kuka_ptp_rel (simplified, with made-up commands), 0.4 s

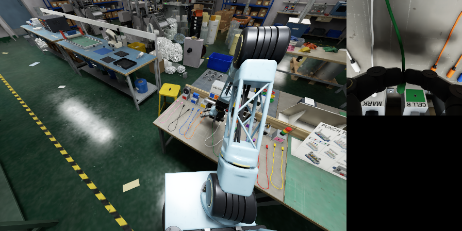R joints 12 38 -7 119 20 9 -92, 657 -200 90, 24 -10 -97, 55 83 5, 0, tips 0 -14 158, 30 106 171, 0 9 160, -30 107 170. Torso joints 544. Base. Camera 17 199 902, 65 -3 -76, -5 -100 0

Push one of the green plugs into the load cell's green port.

PTP_REL {A1 -2.33, A2 7.36, A3 -0.80, A4 -8.90, A5 -0.13, A6 1.33, A7 3.30}
SET_index({index_x 0.0, index_y 1.2, index_z -1.1})
SET_ring({ring_x 0.0, ring_y 1.6, ring_z -1.6})
